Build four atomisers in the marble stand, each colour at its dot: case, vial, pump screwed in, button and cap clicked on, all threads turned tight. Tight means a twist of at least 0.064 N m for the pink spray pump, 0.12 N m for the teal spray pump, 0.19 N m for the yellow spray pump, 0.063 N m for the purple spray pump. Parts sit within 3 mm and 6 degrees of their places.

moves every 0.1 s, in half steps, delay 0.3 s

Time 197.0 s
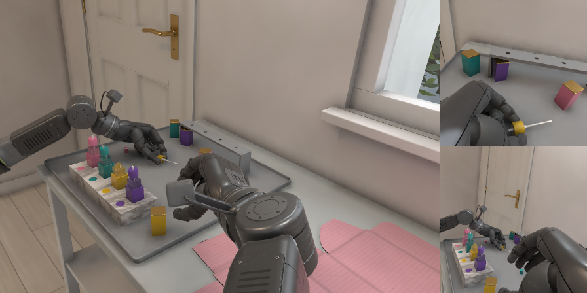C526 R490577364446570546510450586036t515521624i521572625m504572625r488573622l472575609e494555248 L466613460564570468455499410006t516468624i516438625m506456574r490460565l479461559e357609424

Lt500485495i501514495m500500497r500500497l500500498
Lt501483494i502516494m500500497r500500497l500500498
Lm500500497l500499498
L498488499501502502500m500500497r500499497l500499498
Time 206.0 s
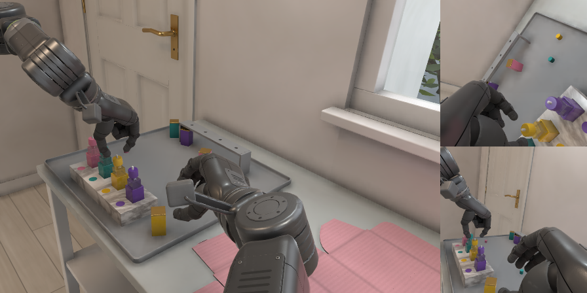C526 R490577364446570547510450586036t515521624i521572625m504572625r488573622l472575609e494555248 L451585416485597520424501435015t515474624i515431625m506456574r490460566l479461560e387534450

L495502503483476482500
L496502501
L498500501497496497500
hold
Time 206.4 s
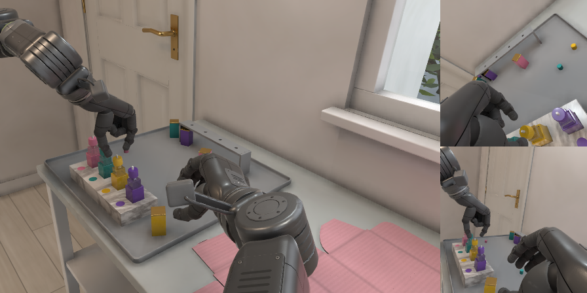C526 R490577364446570547510450586036t515521624i521572625m504572625r488573622l472575609e494555248 L451585417497600502437500422015t515474624i515431625m506456574r490460566l479461560e382537452

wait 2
Lt500504501i500495501m500500504
Lt500516502i502483502m499498520
Lt500528501i504473501m498478542
Lt500531498i504472498m498445544
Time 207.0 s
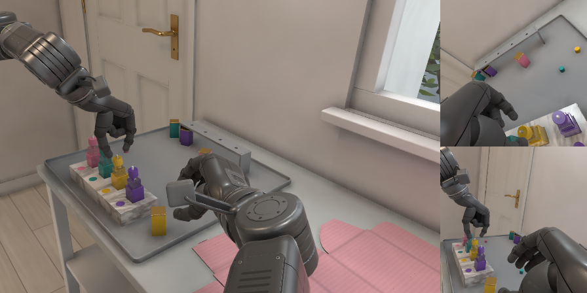C526 R490577364446570547510450586036t515521624i521572625m504572625r488573622l472575609e494555248 L451585417500600500440500420015t515474624i515431625m506456574r490460566l479461560e380538453

Lt500522497i506481497m501447527
Lm502462507
Lt500504499m502484500
hold
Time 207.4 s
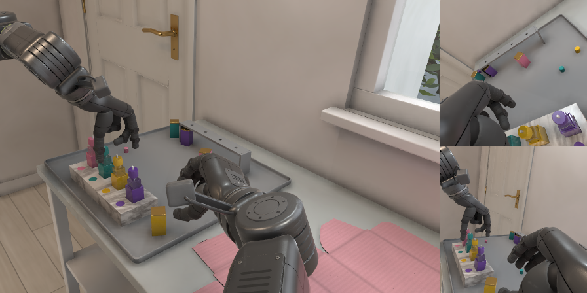C526 R490577364446570547510450586036t515521624i521572625m504572625r488573622l472575609e494555248 L451585417500600500440500420068t515501626i519404627m504433618r490460566l479461560e380538453

L498498499500496500500t500498501i501502501m500503500
L498498499500470500500t500492501i501507500m500510499e528484488
L498498499500438500500t500488501i500511500m500511500e555454473
L498498501502408499500t500487501i500510499m500512500e573420456
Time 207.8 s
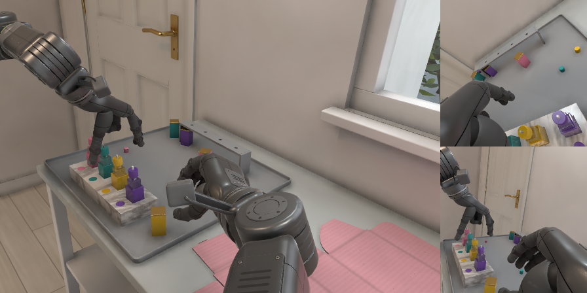C526 R490577364446570547510450586036t515521624i521572625m504572625r488573622l472575609e494555248 L451585417500600500440500420096t515512623i523397625m506394626r490460566l479461560e380538453

L498498501502392499500i500510499m500512500e581402437
L498496501502384499500i500512500m500512500e576398426
Re499500498 L496496501500384500500t500497498i500513500m500512500e564404421
L497496503500392500500t500492499i500513500m500512500e551422427
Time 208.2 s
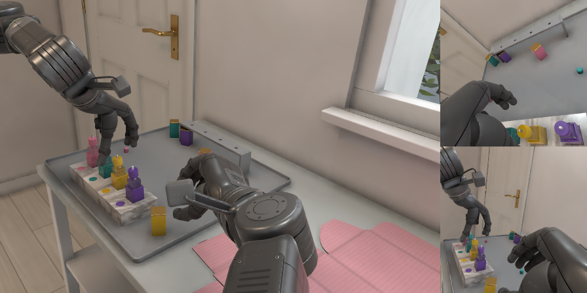C526 R490577365446570546510450586036t515521624i521572625m504572625r488573622l472575609e494555248 L451585417500600499463499407082t515503624i523407626m506405625r490460566l479461560e389531448

L496496501500410500500t500490500i500512500m500512500e535450445
L498496501500444500500t500489500i500510500m500511500
Lt500489500i500504500m500505500
Lt500489500i500502500m500503500
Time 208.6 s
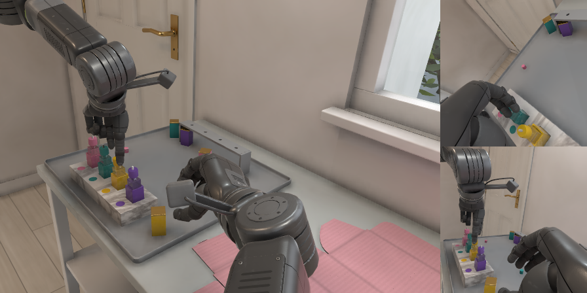C526 R490577364446570547510450586036t515521624i521572625m504572625r488573622l472575609e494555248 L451586417500600500536500407058t515494625i524422625m506421625r490460566l479461560e401513434

L496500499t500500499
Lt500497499i500504500m500504499r500500499l500500499
Lt500497500i500501500m500501500r499500500l501500500
Lr500500501
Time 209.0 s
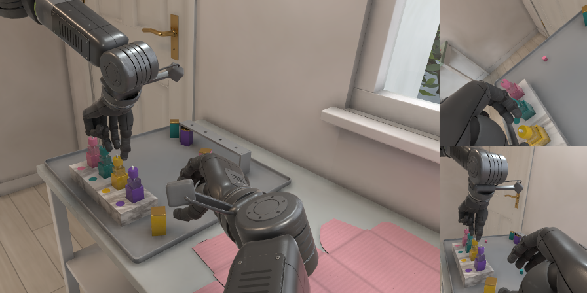C526 R490577364446570546510450586036t515521624i521572625m504572625r488573622l472575609e495555248 L451585417500600500565500424032t515479625i524432625m506432625r490460566l479461560e404510431

Lt500496500r500500501
L496506501t500496499i500502499m500501499r500500499
L496518501t501490498i499505499m500505498r500500497l500500498
L496528501t500499500i500499500m500499500r500501500l499500500
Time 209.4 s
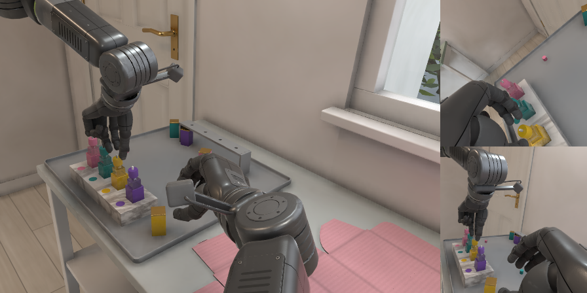C526 R490577364446570547510450586036t515521624i521572625m504572625r488573622l472575609e494555248 L451585417500600500564500423026t515476624i524434625m506434625r490460566l479461560e404510431

L496528499r500500501
L496518499t499504501l500500501
L496508499
L498500501
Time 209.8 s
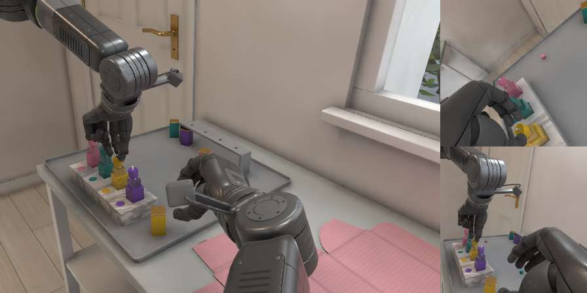C526 R490577364446570547510450586036t515521624i521572625m504572625r488573622l472575609e494555248 L451588417500600500564500423017t516469623i523437624m506437624r490460565l479461559e404512431

hold
Lt500496500i500503500m500504500
hold
Lt500496500i500504500m500505500
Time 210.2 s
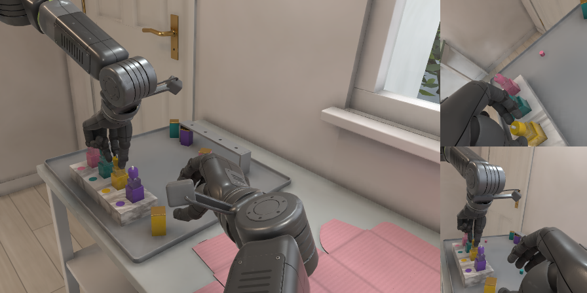C526 R490577364446570547510450586036t515521624i521572625m504572625r488573622l472575609e494555248 L451591417500600500564500423024t515473624i524434625m506434625r490460566l479461560e405514431

Lt500497500i500504500
Lt500499500i500499500m500501500
Lt501488496i499504498m500505497r500500498l500500498
Lt502477491i498510496m500511495r500500497l501500497
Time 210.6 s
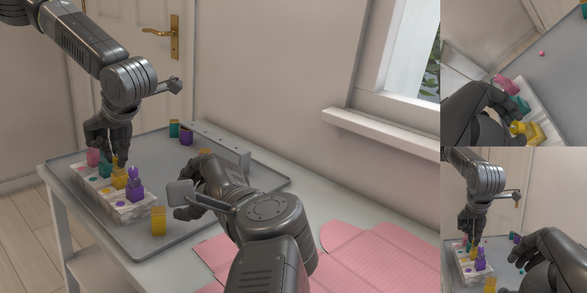C526 R490577364446570547510450586036t515521624i521572625m504572625r488573622l472575609e494555248 L451591417500600500564500423017t515469624i524437625m506438625r490460566l479461560e405514431

Lt503472488i498513496m499513494r500500497
L498498501500502500500t502475489i498513496r500500497l501499497
L498498501500506500500t502475489i498514495m499513494r500500497
L496500501500526500500t501483494i499511497m500510496r500500497l500500498
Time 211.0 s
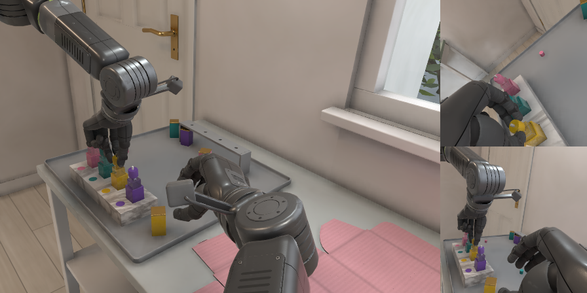C526 R490577364446570547510450586036t515521624i521572625m504572625r488573622l472575609e494555248 L451591417500600500564500423011t516465623i523439624m506440624r490460564l479461557e405514431

L496500501500556500500t500485495i499510497m501509497r500500497l500500498e483484507
L496500499499586498500t500485495i499509497m501508497l500500498
L498502499499606498500t500487495i499507497m500507497r500499497l500499498
L496502501500616500500t500486495i499506498l500499498e441480534
